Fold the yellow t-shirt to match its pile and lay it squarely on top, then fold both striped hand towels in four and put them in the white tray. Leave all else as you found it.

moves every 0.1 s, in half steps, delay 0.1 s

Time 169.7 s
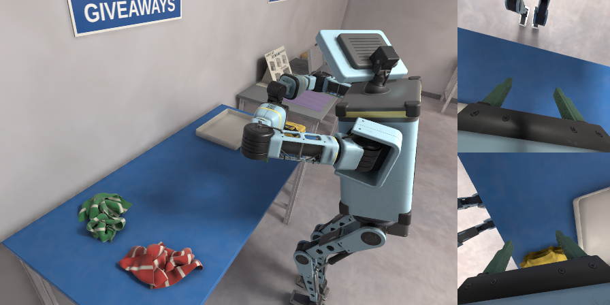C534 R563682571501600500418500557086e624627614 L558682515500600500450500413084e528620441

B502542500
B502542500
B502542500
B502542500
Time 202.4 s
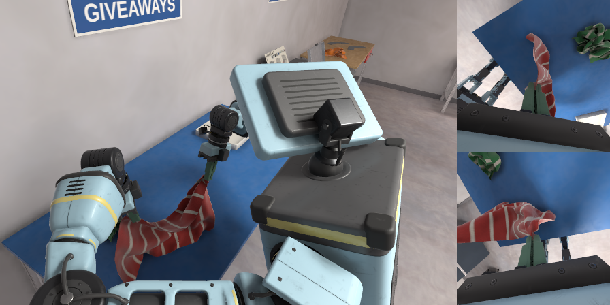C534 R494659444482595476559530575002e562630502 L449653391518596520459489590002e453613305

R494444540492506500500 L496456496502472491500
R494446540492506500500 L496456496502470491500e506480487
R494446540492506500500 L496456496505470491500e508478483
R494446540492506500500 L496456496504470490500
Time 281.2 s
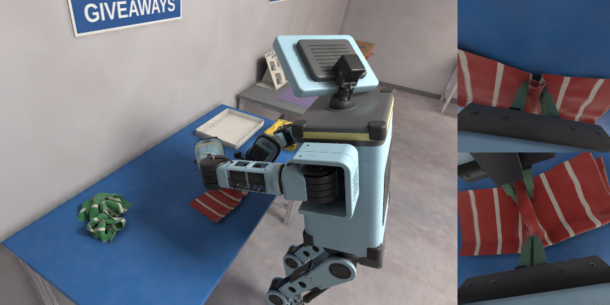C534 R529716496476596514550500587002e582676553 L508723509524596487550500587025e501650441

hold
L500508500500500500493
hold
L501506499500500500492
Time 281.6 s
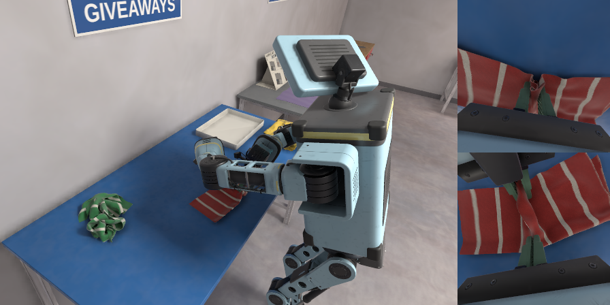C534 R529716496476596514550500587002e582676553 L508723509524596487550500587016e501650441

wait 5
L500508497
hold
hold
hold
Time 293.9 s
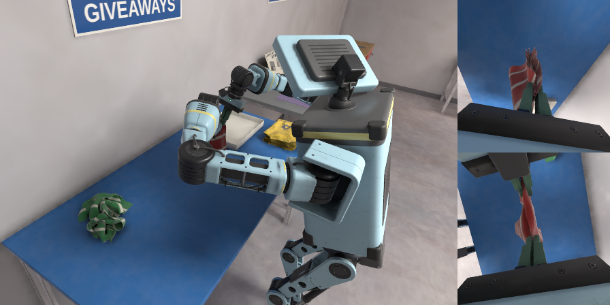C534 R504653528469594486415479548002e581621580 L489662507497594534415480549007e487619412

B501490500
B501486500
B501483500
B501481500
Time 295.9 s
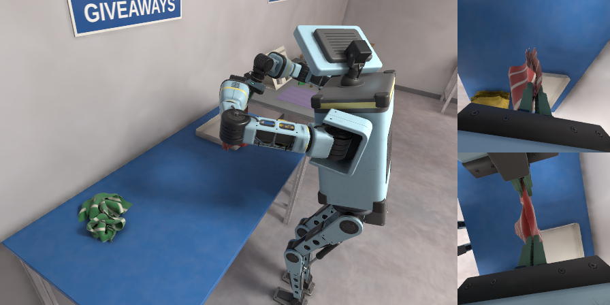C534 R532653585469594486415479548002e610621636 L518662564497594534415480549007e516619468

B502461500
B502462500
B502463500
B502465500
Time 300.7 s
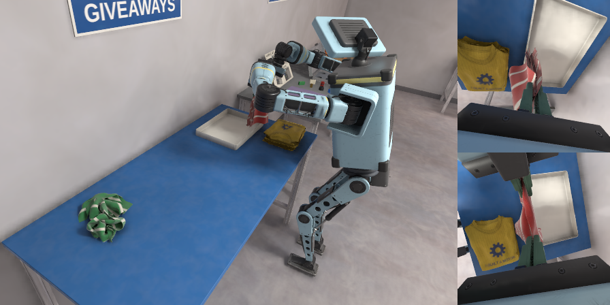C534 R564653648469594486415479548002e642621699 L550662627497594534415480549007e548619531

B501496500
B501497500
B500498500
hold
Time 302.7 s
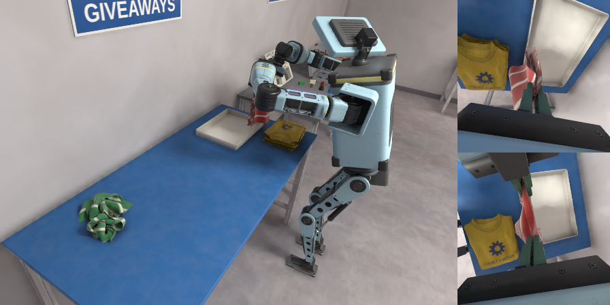C534 R565653650469594486415479548002e642621701 L551662629497594534415480549007e549619533

R500500500
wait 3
R496500504 L496500504
R492500512501500501500 L491500510501500501500
R484500521503500505500 L481498521503500505500
R476500530503500508500 L473498530505500510500
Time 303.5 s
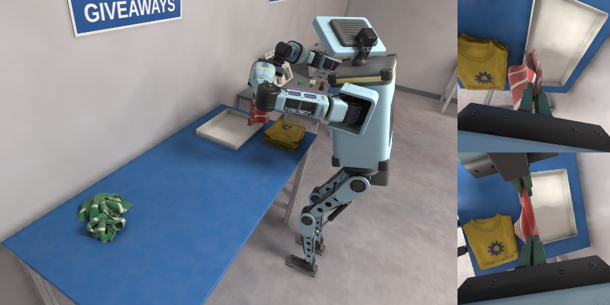C534 R564653651468594486415478548002e643621701 L549662630496594534415479549007e549619535

R467500540505500510500 L463498542506500511500
R460500548508502512500 L455498551508500512500
R455500551509502514500 L449498554508498515500
R455502551509500516500 L448498552509500516500
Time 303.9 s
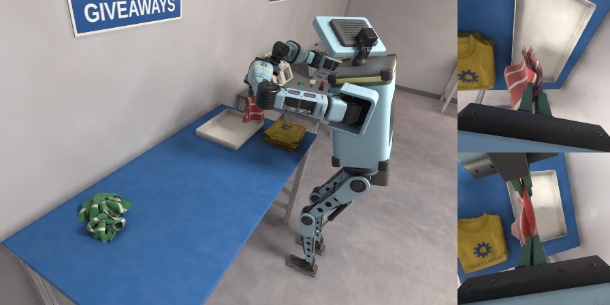C534 R557653659462592490417471547002e643622701 L542661638489592538417471548007e550619540

R454502548509500516500 L449498551509500516500e509498535
R453502547509500516500 L448498550509500516500e509498535
R450500544509500516500 L445498547511500518500e509502532
R449504543511500518500 L443500546511500518500e509506532
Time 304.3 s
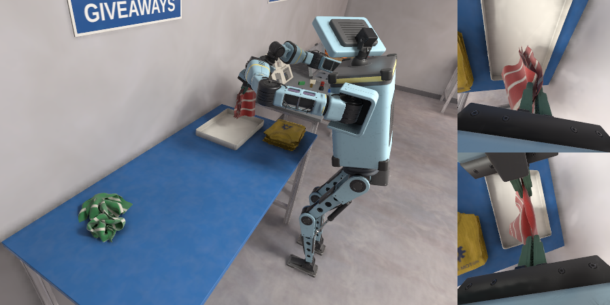C534 R547653669452587496421458545002e643623701 L531661650479588544421459545007e552619548

R448500540510500519500 L442500544510500519500
R448504540510500519500e494504495 L443502543511500521500
R448506540511500521500 L443502543512500519500
R447508538511500521500 L441504541512500519500
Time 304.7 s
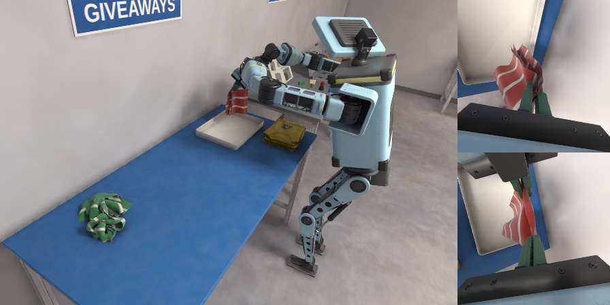C534 R535655679439579503428444541002e641625700 L518661660467579551429443541007e555622558

R447514538511502521500 L440510540511500521500
R447514538511502521500 L439510542513500522500
R445516537513500522500 L439512542514498523500
R447518536513500522500 L440512540514498523500
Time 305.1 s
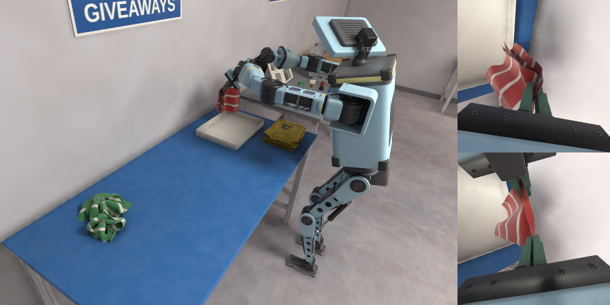C534 R524658688429569509437431536002e638629697 L505663669456569557438431536007e560626567

R453516528511500521500 L449510533511500521500
R462512522508500515500 L459506525509500516500
R474506514506500511500 L470504516506500511500
R485504508503502508500 L482504508505500507500
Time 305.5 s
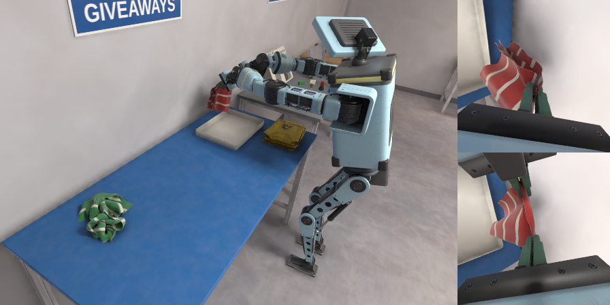C534 R514661694420559513446421530002e635632693 L495665676448559562447421530007e567630578

L492502503
hold
R500498500
hold
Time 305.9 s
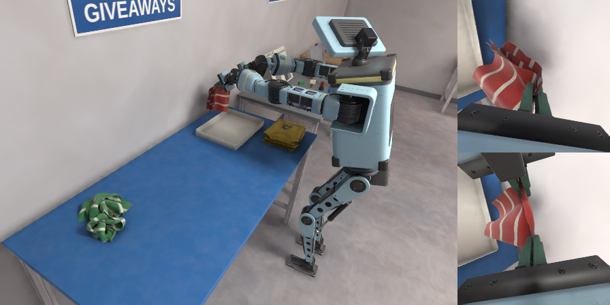C534 R513661694419557515449419529002e635633693 L494666676447557563449419529007e569630579

hold
hold
hold
hold
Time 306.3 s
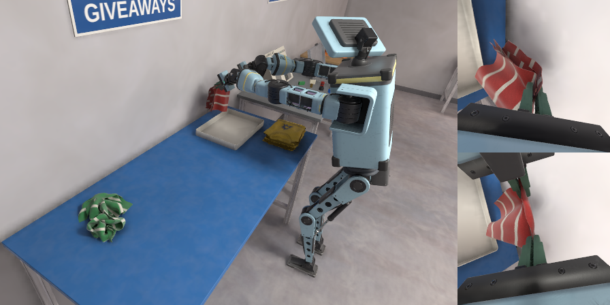C534 R513661694419557515449419530002e635633693 L494666676446557563449419529007e569630579

hold
hold
hold
hold
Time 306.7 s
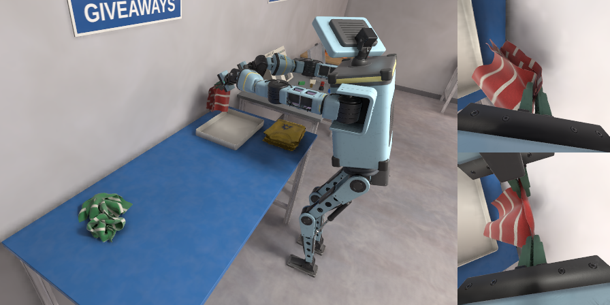C534 R513661694419557515449419530002e635633693 L494666676446557563449419529007e569630579

hold
hold
hold
hold
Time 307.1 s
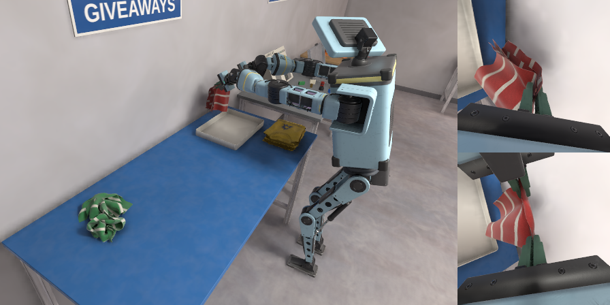C534 R513661694419557515449419530002e635633693 L494666676446557563449419529007e569630579

hold
hold
R500504500 L500504500
R501510499 L500510500
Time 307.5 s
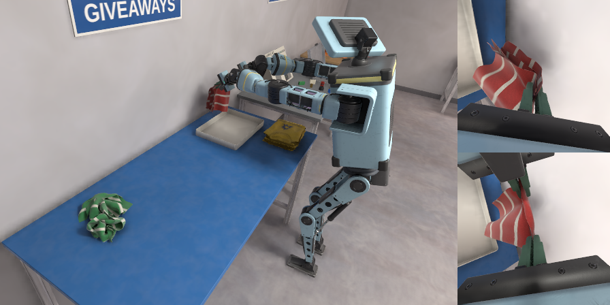C534 R513661694419557515449419530002e635633693 L494666676446557563449419529007e569630579

R504518498 L504518498
R507524498 L507526495499500499500
R510534495500500497500 L511536494
R514542494498500496500 L515540492498500496500
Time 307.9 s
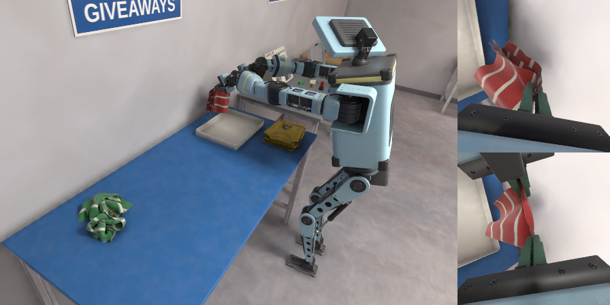C534 R514665694419557514449419530002e635635693 L495669676447557562449419529007e568632578

R515540492e512512508 L516542491
R519536490498500496500 L519538490497500497500
R523534489498500496500 L523536486498500496500e481506473
R526532486497500495500 L527532484497500495500e478502467
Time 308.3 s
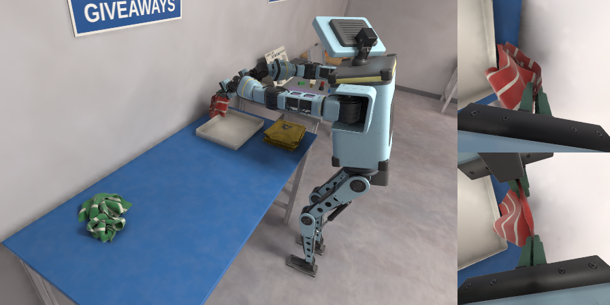C534 R518674692421560514446421531002e638639695 L499679674448559561446421531007e564636572

R529528483497500495500 L531530480497500495500e478506464
R533526481495500493500 L534528480495500493500e481508464
R536522481495500493500 L534524480495500493500
R536528481497500492500 L537530480497500492500
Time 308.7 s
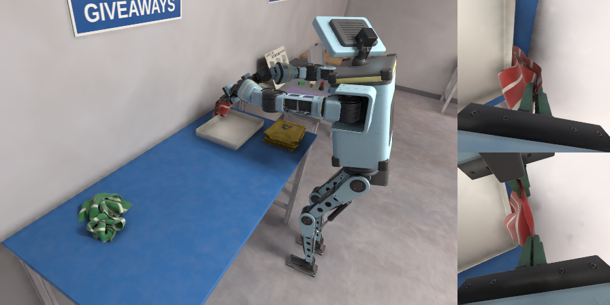C534 R525680688423563512443425533002e642642698 L505685670451563560443424532007e560637565

R532526483497500492500 L536530481497500492500
R530528484495500493500 L533530481495500493500
R532528483495500493500 L533530481494500492500
R532528483497500492500 L533530481494500492500
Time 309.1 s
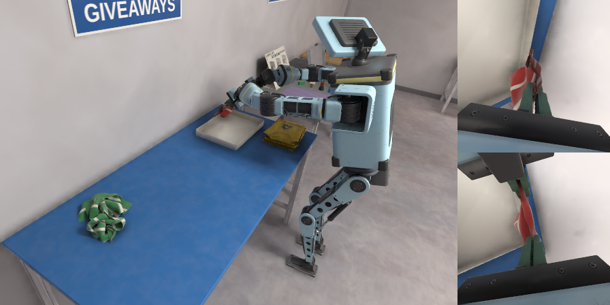C534 R531685684427567510439428535002e645643700 L512690666454567558439428534007e558639561

R529528483497500492500 L533532481497500492500
R529530483494500492500 L531534480497500492500
R529530483494500492500 L532532483495500490500
R530530484495500490500 L532530483494500492500
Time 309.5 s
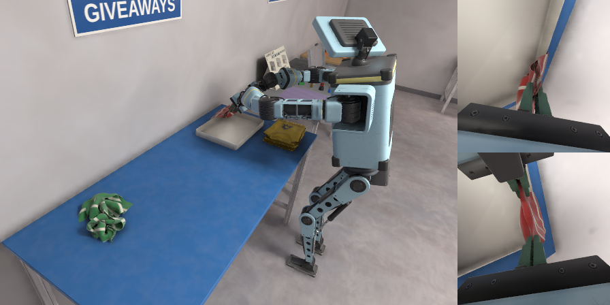C534 R538692680431572508435434537002e649646701 L520698662458572556435434537007e557643556

R530530484495500490500 L533532481494500492500
R527530484495500490500 L532532483494500489500e498504490
R527532484494500489500 L532534483494500489495e498504493
R527532484494500489500 L530534484494500489500
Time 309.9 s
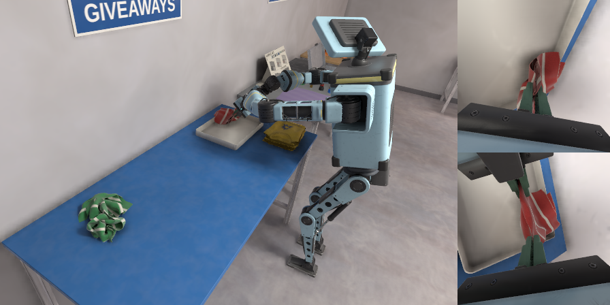C534 R544698677435576505431439539002e651648702 L526704658463576553431439539007e557644554

R527532484494500489500 L530536481494500489500
R526530486494500489500 L530534481494500489500
R523526489494500489500 L526528486494500489500
R519522490495500490500 L521522489495500490500
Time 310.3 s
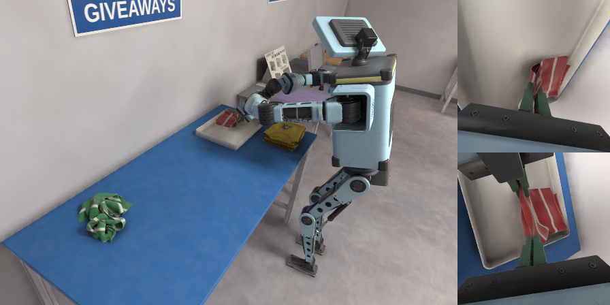C534 R550705673443582501426448543002e652651702 L533712654470582549426447542005e557647552

R511516494 L512516492
R507510495498498496500 L508512494498500496500
hold
R500498500500500500500
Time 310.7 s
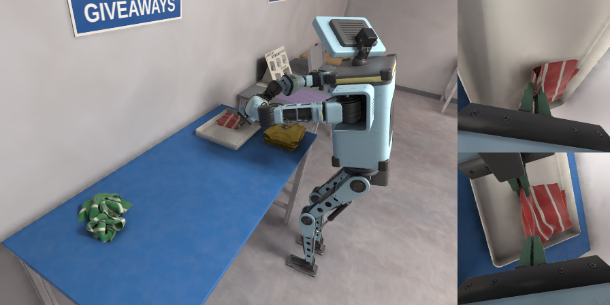C534 R552708672446584499424452543002e653651702 L536715653473584548424451543005e557648552

hold
R500500500
hold
R503502500 L501502499499502499500
R504502498499500499500 L504504498
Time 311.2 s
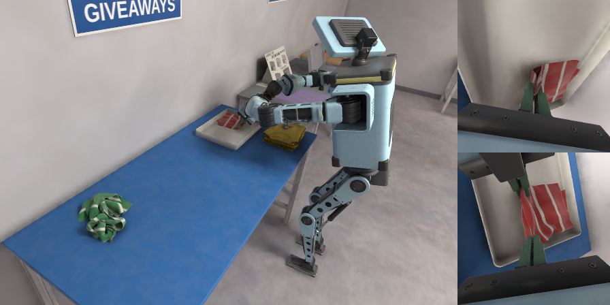C534 R552708672446584499424452543002e653651702 L536715653473584547424451543005e557648552

R505504497498500496500e499494501 L505508497497500497500
R507506495e499494501 L507510495
R508506497498500496500 L507508495498500496500
R510510495 L507508495498500496500
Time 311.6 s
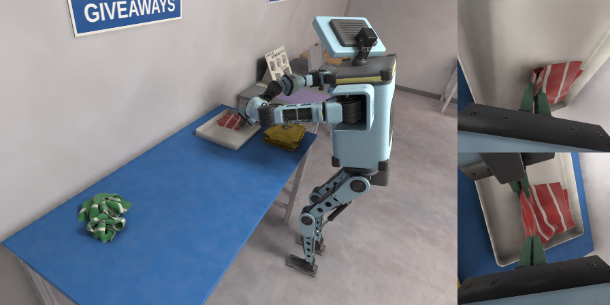C534 R554709671448585498423453544002e652651702 L537717652475585546423453544005e557649552

R508508497497500497500 L505506497498500496500
R510508495498500496500 L507504495497500497500
R508506497 L507502495497500497500
R507508495500500497500 L507502495498500496507
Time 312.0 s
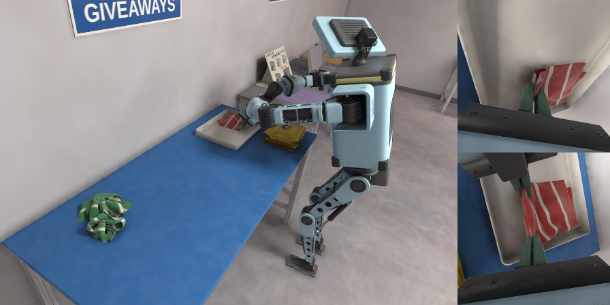C534 R556711670450586497422456544002e653651702 L538718651477586545422455545005e557649552

R508510497497500497500 L507502495498500496500
R507510495497500497500 L505500497497500497515
R507510495 L505496497497500497500
R507510495500500497500 L505494497
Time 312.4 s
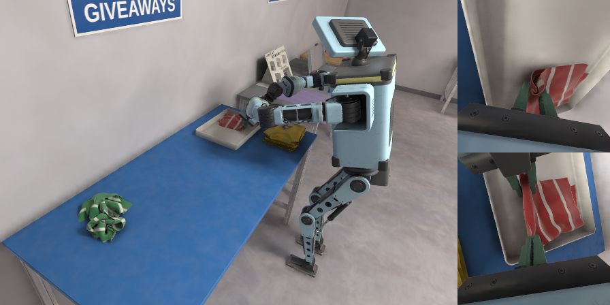C534 R557713669451587496421458545002e654652702 L540718650479588544421458545020e557649551

R508508497 L504492496500500497505
R507508495498500496500 L505492494
R505510497 L505490494499500499500
R504510498497500497500 L507492495499500499500
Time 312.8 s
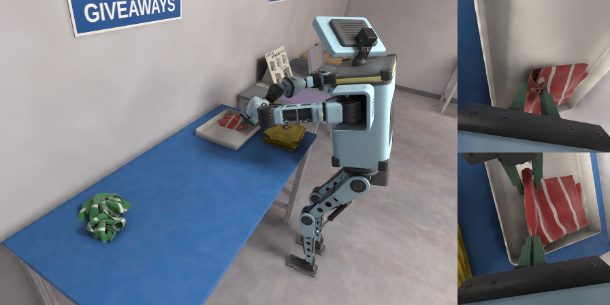C534 R559715668453588495420460545002e654653702 L541716649480588543421460546025e556648550

R505508497497500497500 L507492495500500497500
R504506498498500496500 L507492495500500497500
R503506497498500496500 L505490497499500499500
R501506499 L507490495499500499503
